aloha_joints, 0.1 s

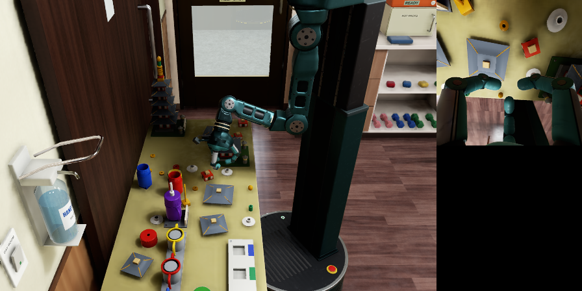R joints 33 -7 117 36 -93 120, 346 -96 834, -2 -1 -100, -81 -58 2, 32, tips 0 -24 136, 21 12 136, -21 12 136. Torso joints 716. Base. Camera 951 1019 1808, -39 -72 -57, -88 48 -1
[0.568, -0.116, 2.045, 0.625, -1.628, 2.087, 0.22, 0.000, -0.024, 0.136, 0.021, 0.012, 0.136, -0.021, 0.012, 0.136, 0.716, 0.000, 0.000, 0.000]

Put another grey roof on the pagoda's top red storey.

[0.431, -0.113, 1.944, 0.613, -1.487, 2.103, 0.21, 0.000, -0.024, 0.136, 0.021, 0.012, 0.136, -0.021, 0.012, 0.136, 0.716, 0.000, 0.000, 0.000]
